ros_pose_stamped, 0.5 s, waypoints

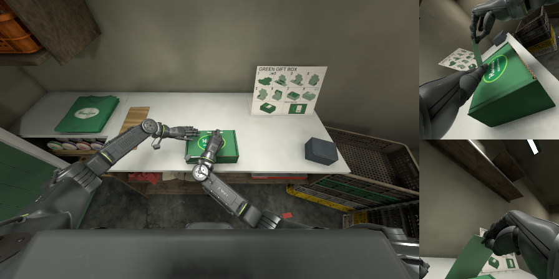R 522 -19 1005, 91 -9 -40, 31 -47 83, 0, tips 7 40 102, 19 39 104, 5 47 106, -8 36 47, -19 35 42. L 535 130 912, 7 -25 -97, -28 92 -26, 25, tips 47 -87 63, 22 -120 82, 4 -129 86, -15 -122 82, -34 -104 70. Base. Head 0 55. Camera 126 2 1521, 57 0 -82, 0 -100 0
right_pose: {position: {x: 0.5221, y: -0.0189, z: 1.0050}, orientation: {x: 0.730, y: 0.406, z: 0.450, w: 0.315}}
right_gripper: {position: 0.0000}
right_thumb: {thumb_x: 0.0073, thumb_y: 0.0398, thumb_z: 0.1019}
right_index: {index_x: 0.0192, index_y: 0.0394, index_z: 0.1043}
right_middle: {middle_x: 0.0054, middle_y: 0.0467, middle_z: 0.1056}
right_ring: {ring_x: -0.0081, ring_y: 0.0362, ring_z: 0.0468}
right_little: {little_x: -0.0185, little_y: 0.0349, little_z: 0.0424}
left_pose: {position: {x: 0.5355, y: 0.1301, z: 0.9123}, orientation: {x: -0.146, y: 0.981, z: -0.130, w: 0.017}}
left_gripper: {position: 0.0248}
left_thumb: {thumb_x: 0.0469, thumb_y: -0.0871, thumb_z: 0.0626}
left_index: {index_x: 0.0223, index_y: -0.1202, index_z: 0.0817}
left_middle: {middle_x: 0.0037, middle_y: -0.1288, middle_z: 0.0857}
left_ring: {ring_x: -0.0148, ring_y: -0.1215, ring_z: 0.0822}
left_little: {little_x: -0.0338, little_y: -0.1045, little_z: 0.0703}
base: {forward: 0.0000, left: 0.0000, turn_left: 0.000}
head: {pan: 0.000, tilt: 0.960}

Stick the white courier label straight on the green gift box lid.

right_pose: {position: {x: 0.5068, y: -0.0199, z: 0.9704}, orientation: {x: 0.740, y: 0.414, z: 0.432, w: 0.306}}
right_thumb: {thumb_x: 0.0262, thumb_y: 0.0748, thumb_z: 0.0748}
right_index: {index_x: 0.0134, index_y: 0.0205, index_z: 0.0924}
right_middle: {middle_x: 0.0034, middle_y: 0.0188, middle_z: 0.0822}
right_ring: {ring_x: -0.0083, ring_y: 0.0355, ring_z: 0.0466}
right_little: {little_x: -0.0182, little_y: 0.0349, little_z: 0.0428}
left_pose: {position: {x: 0.5352, y: 0.1300, z: 0.9124}, orientation: {x: -0.146, y: 0.981, z: -0.130, w: 0.018}}
left_thumb: {thumb_x: 0.0464, thumb_y: -0.0869, thumb_z: 0.0625}
left_index: {index_x: 0.0224, index_y: -0.1193, index_z: 0.0815}
left_ring: {ring_x: -0.0148, ring_y: -0.1214, ring_z: 0.0823}
left_little: {little_x: -0.0338, little_y: -0.1047, little_z: 0.0702}
base: {forward: 0.0000, left: 0.0002, turn_left: 0.000}
